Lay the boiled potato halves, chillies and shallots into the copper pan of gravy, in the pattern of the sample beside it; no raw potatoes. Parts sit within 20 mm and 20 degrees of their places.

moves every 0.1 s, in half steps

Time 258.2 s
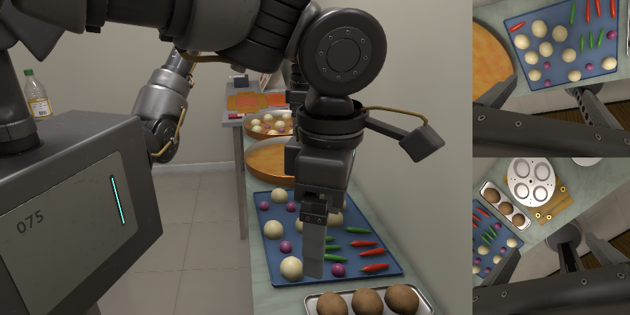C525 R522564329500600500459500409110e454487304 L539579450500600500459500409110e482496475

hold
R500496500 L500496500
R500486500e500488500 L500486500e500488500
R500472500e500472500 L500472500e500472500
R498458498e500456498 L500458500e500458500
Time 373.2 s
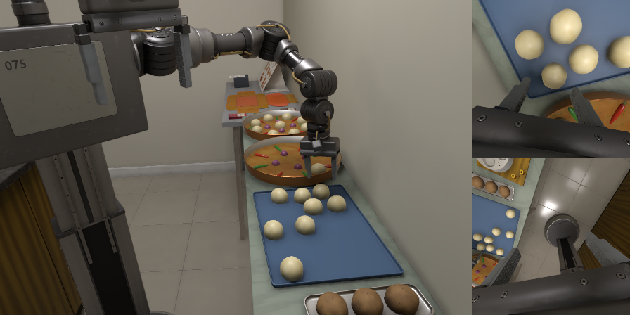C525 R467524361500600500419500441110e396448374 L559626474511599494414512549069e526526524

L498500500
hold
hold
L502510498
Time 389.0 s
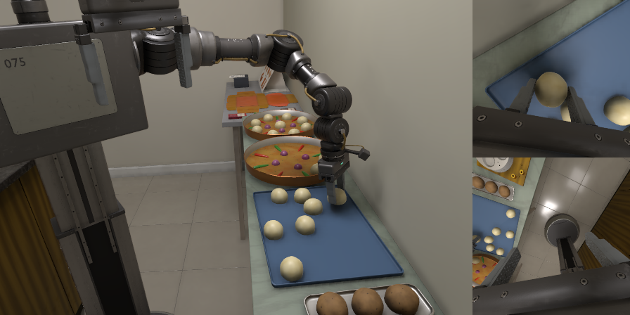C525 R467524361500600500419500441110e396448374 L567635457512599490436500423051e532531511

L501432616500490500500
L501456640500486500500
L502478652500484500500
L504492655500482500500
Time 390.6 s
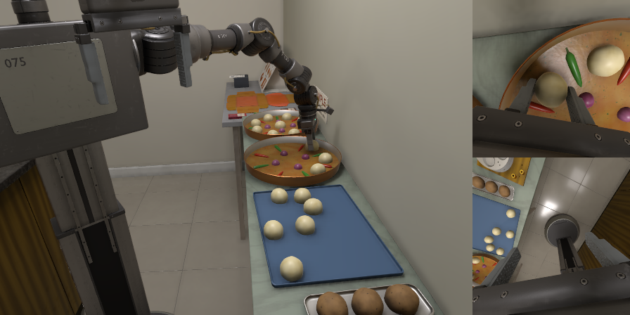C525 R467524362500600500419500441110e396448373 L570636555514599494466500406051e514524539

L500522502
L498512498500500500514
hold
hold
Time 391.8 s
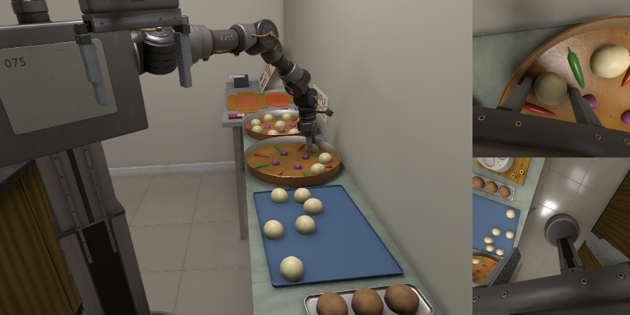C525 R467524362500600500419500441110e396448374 L570638555514599494466500406065e517524536

L491430457500500500505
L485430417502502500500
L477442384502504502500
L473466360502506506500
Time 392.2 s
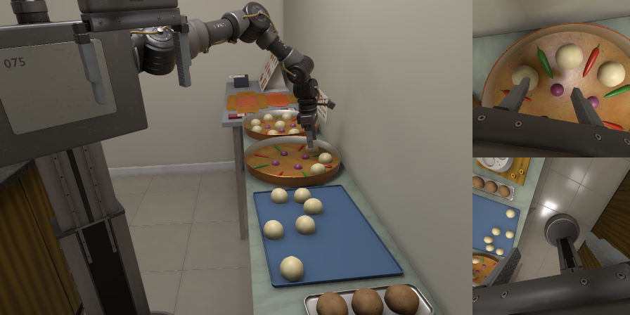C525 R467524362500600500419500441110e396448374 L566625539514599495465501406070e511512541

L473484354502508506500
L471498350503508508500
L471504352503508508500
L469508352503508508500
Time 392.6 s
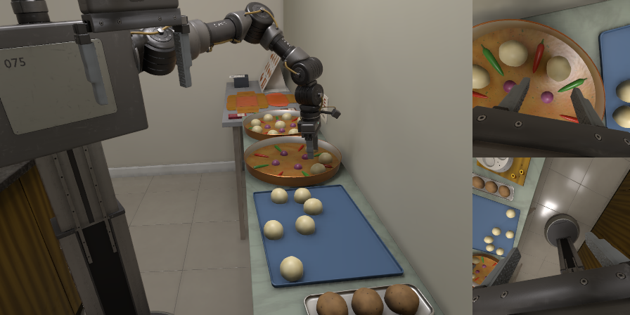C525 R467524362500600500419500441110e396448374 L561624515509600497460501408070e514513538

L469508354502510506500
L469508352502510506500
L469508352503508508500
L469510352503508508500
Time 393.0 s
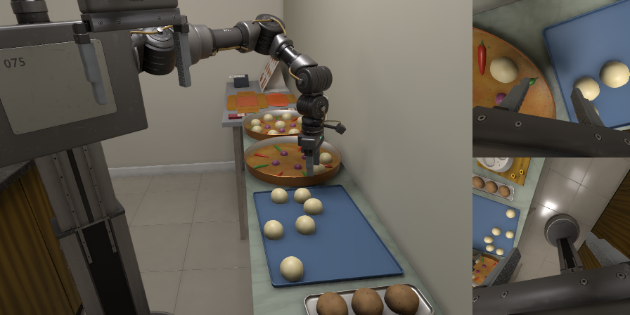C525 R467524362500600500419500441110e396448374 L555626484504600499455501411070e523521529

L471508356504508506500
L473508364502506506500
L474506378502504504500
L480504411500504504500e528526432
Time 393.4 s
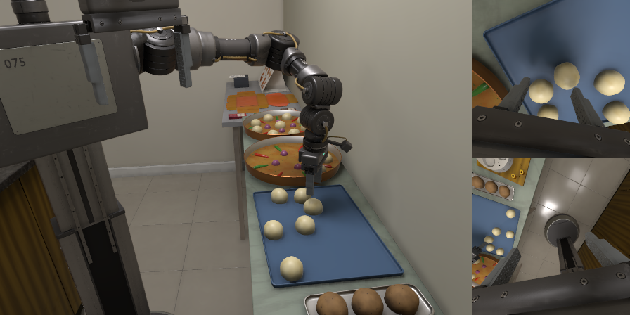C525 R467524362500600500419500441110e396448374 L550627459501600500451501413070e531532513

L486500439e519512451
L494498474e510504475
L497500492500500500500e503508490
hold
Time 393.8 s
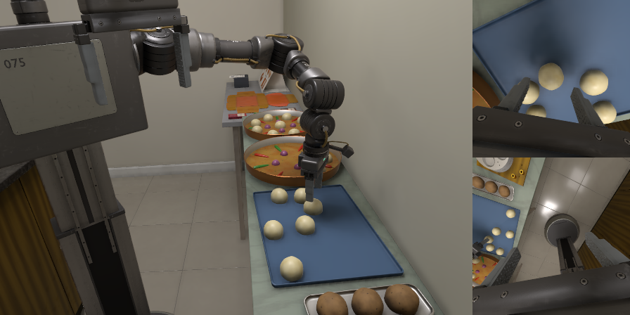C525 R467524362500600500419500441110e396448374 L548627453500600500450500413070e534534506

hold
hold
L500510500
L500524500
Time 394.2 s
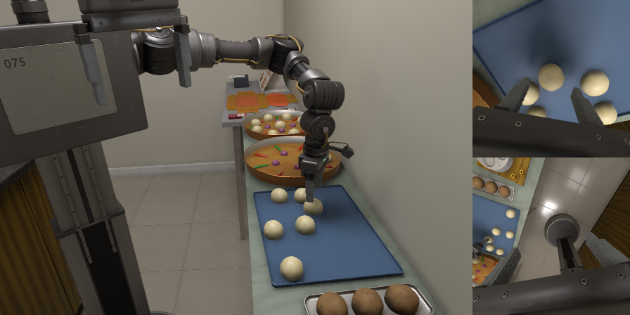C525 R467524362500600500419500441110e396448374 L549628453500600500450500413070e534534506

L500544500
L500554500
L500552500
L500540500500500500497
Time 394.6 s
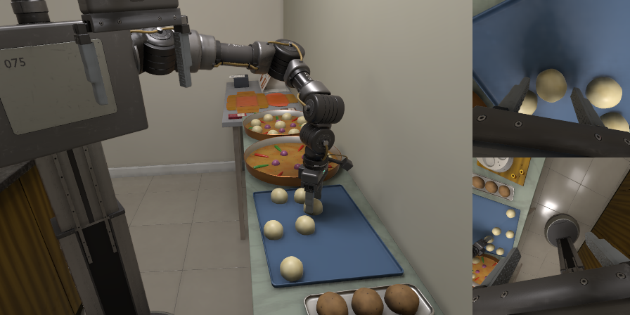C525 R467524362500600500419500441110e396448374 L549638453500600500450500413070e534538504

L500526500
L498516502500500500497
hold
L498502500500500500497
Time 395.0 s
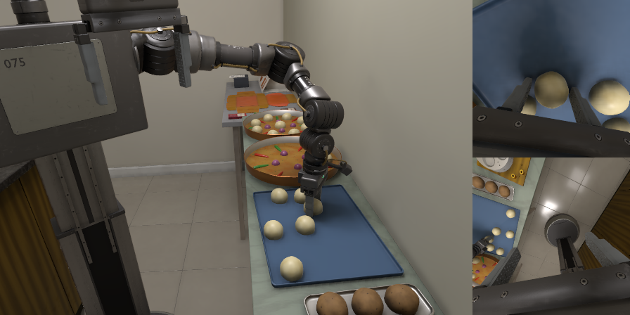C525 R467524362500600500419500441110e396448374 L549641453500600500450500413064e534540503

hold
L500500498500500500497
hold
L500498500500500500497
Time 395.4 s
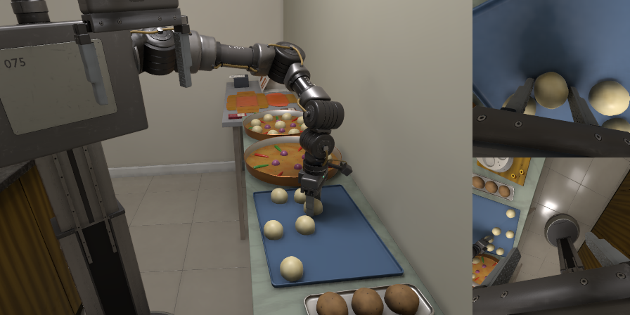C525 R467524362500600500419500441110e396448374 L549641453500600500450500413055e534540503

hold
L500500500500500500497
hold
hold
